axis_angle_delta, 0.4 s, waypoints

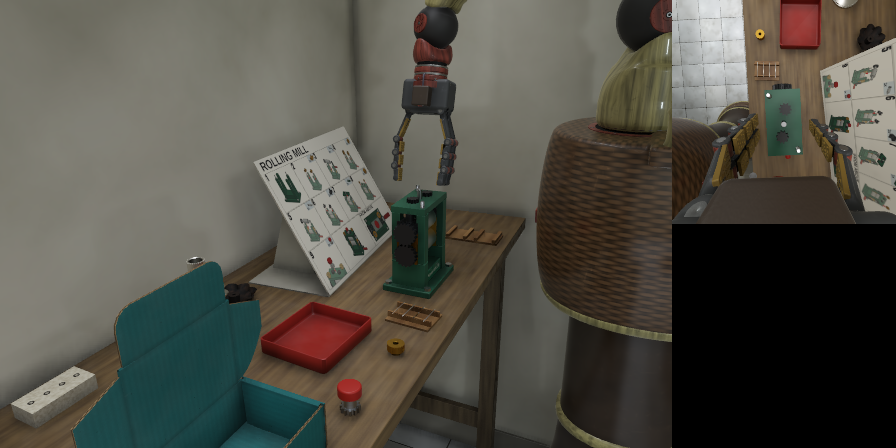R 396 172 225, 0 24 -97, 100 2 1, 81. Camera -4 1128 490, 50 -80 -33, -85 -52 -5

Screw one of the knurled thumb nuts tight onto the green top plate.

position: -1.4 6.1 2.0; rotation: -0.14 -0.71 -0.69 16.4; gripper: 5.2
